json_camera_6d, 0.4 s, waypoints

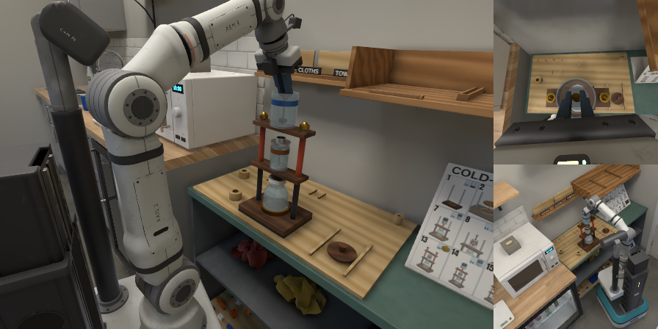R 107 -203 726, 30 65 70, 74 30 -60, 15. Base. Camera 520, 4 -92 -40
{"arm": {"position": [0.107, -0.203, 0.726], "rotation": [0.600, -0.698, 0.391, 0.741, 0.300, -0.601], "gripper": 0.015}, "base": [0.000, 0.000, 0.000]}

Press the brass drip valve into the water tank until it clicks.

{"arm": {"position": [0.107, -0.198, 0.728], "rotation": [0.600, -0.698, 0.391, 0.741, 0.300, -0.601], "gripper": 0.000}, "base": [0.000, 0.000, 0.000]}
